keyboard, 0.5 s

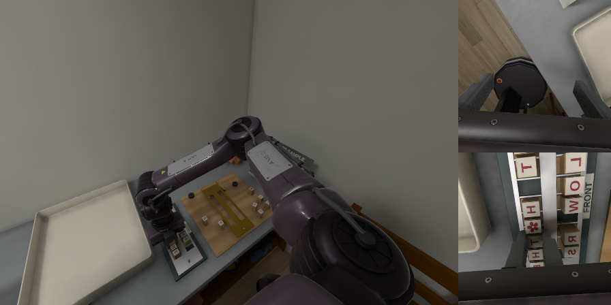R -206 626 321, 0 100 0, 80 0 59, 19. L -468 377 -32, 0 100 0, -1 0 100, 110. Base. Camera 668, 0 58 82, 100 0 0

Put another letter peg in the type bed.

R> w1 z11
